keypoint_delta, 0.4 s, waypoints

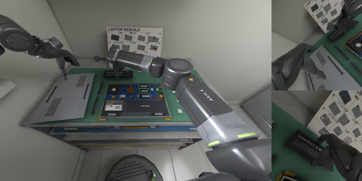R -118 421 543, 0 100 3, -2 -3 100, 73, tips 15 3 125, 24 90 126, 6 91 125, -10 41 57, -22 41 52. L -322 287 385, 0 100 0, -6 0 -100, 96, tips 15 12 123, 21 -106 124, 4 -106 125, -13 -107 122, -28 -104 102. Base. Head -11 41. Camera 458, 2 75 67, 100 -3 0

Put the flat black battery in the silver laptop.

R546475433500499515501500485t501520499i499490500m500491499r500500500l500500500 L501499499 B500500500
